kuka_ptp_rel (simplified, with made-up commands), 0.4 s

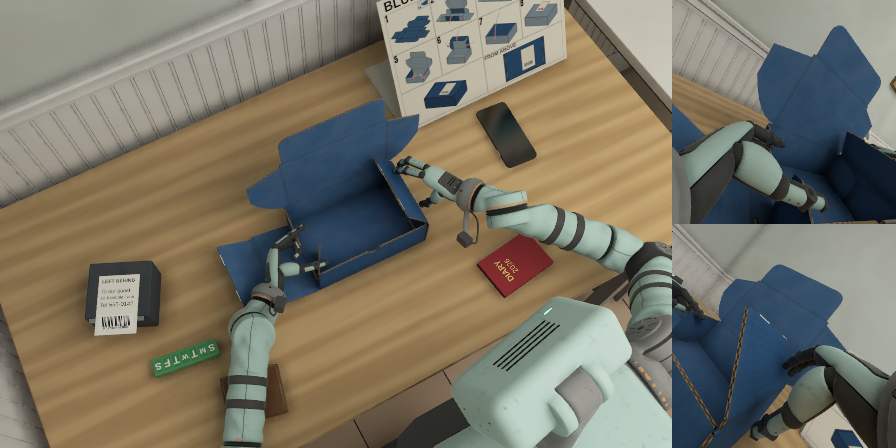R joints 34 45 -28 115 33 -47 54, 572 -133 94, 47 35 -81, 78 26 57, 74, tips 13 -3 105, 17 84 105, 3 82 105. L joints 30 37 -24 94 107 -27 29, 564 93 71, 4 -98 -17, -100 -4 -4, 52, tips 24 6 104, 16 -81 107, 5 -36 61. Torso joints 195. Base. Camera 80 271 1323, 37 -18 -91, -47 -88 -2

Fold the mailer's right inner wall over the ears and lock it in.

R: PTP_REL {A1 21.92, A2 11.77, A3 -23.01, A4 -10.86, A5 34.44, A6 10.58, A7 -26.49}
R: GRIP(73.7)
L: GRIP(52.5)
